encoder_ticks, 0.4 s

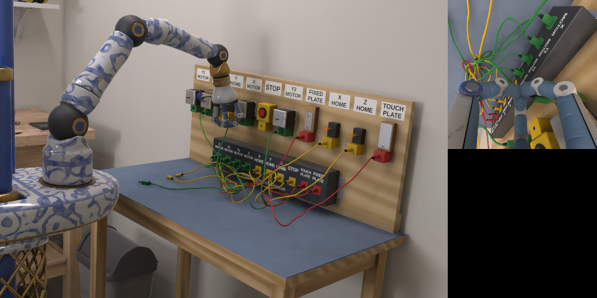R joints -9 33 -17 76 5 59 -2, 646 -38 211, 22 -9 -97, 97 -5 23, 0, tips 0 -11 131, 6 0 133, -8 1 134. Torso joints 577. Base. Camera -685 -1463 582, 66 72 -23, 74 -66 7
1945,2426,1857,2912,2109,2715,2020,0,0,-11,131,6,0,133,-8,1,134,577,0,0,2048

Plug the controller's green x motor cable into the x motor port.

1923,2430,1844,2912,2085,2697,2044,0,0,-7,128,-7,-4,125,5,-3,124,577,0,0,2048
